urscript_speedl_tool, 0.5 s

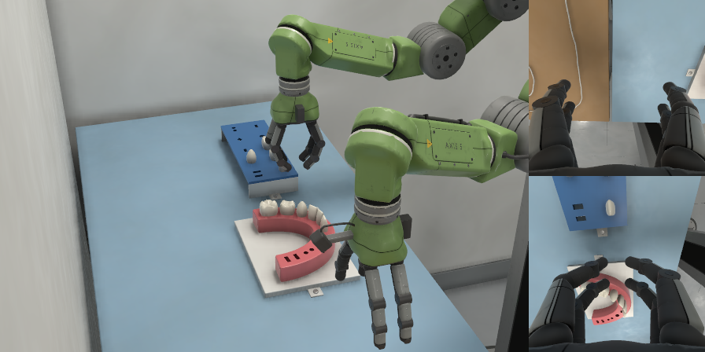R 47 743 1329, 1 100 -5, 98 0 20, 24, tips 18 -20 147, 18 20 146, -18 20 146, -18 -20 147. L 136 689 820, 0 100 0, -27 0 96, 126, tips 18 74 147, 18 -74 147, -18 -74 147, -18 74 147. Base. Camera 1677, -1 51 86, 100 2 0

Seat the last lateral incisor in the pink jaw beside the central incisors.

speedl(in_tool([0.123, -0.009, 0.074, -0.01, 0.06, -0.11]), a=5) # right
rq_move(207) # right
set_thumb([0.000, 0.000, 0.000]) # right
set_index([0.000, 0.000, 0.000]) # right
set_middle([0.000, 0.000, 0.000]) # right
set_ring([0.000, 0.000, 0.000]) # right
speedl(in_tool([0.000, 0.000, 0.000, 0.00, 0.00, 0.00]), a=5) # left
rq_move(0) # left
set_thumb([0.000, 0.000, 0.000]) # left
set_index([0.000, 0.000, 0.000]) # left
set_middle([0.000, 0.000, 0.000]) # left
set_ring([0.000, 0.000, 0.000]) # left
set_base([0.000, 0.000, 0.000])
